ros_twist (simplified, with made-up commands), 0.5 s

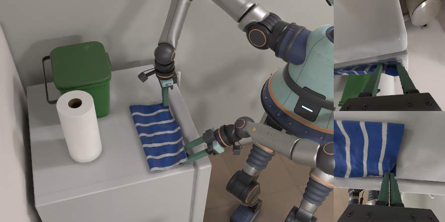R 281 -457 32, -1 1 -100, -58 -82 -1, 2. L 418 -257 19, 52 -60 -61, 75 66 -1, 40. Camera 1081 198 1113, -53 -42 -74, -64 77 1

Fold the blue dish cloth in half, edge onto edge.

right_twist: {linear: {x: 0.000, y: -0.001, z: -0.001}, angular: {x: 0.00, y: 0.00, z: 0.01}}
right_gripper: {position: 0.000}
left_twist: {linear: {x: 0.000, y: 0.000, z: 0.000}, angular: {x: 0.00, y: 0.00, z: 0.00}}
left_gripper: {position: 0.040}
